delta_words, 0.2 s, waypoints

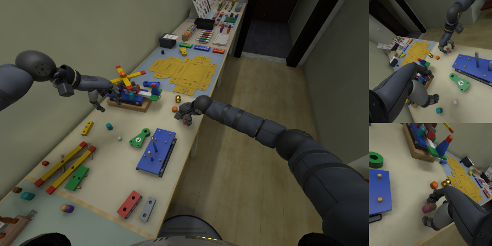R 5 596 492, 0 100 0, -50 -1 86, 41, tips 14 19 124, 24 75 126, 6 75 125, -10 40 66, -21 39 59. L -280 398 404, 0 100 1, -72 0 -69, 46, tips 15 -17 124, 24 -77 125, 6 -77 125, -10 -41 66, -22 -39 59. Base. Head 0 52. Camera 621, 0 78 62, 100 0 0

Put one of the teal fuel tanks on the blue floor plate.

R left 1 down 3 tipright 1 close 13t501506500i500494500m500494500r500500500l500500500 L down 1 away 1 tipaway 0 open 1i500500500m500499501r500500500l500500500 B500500500 E500499
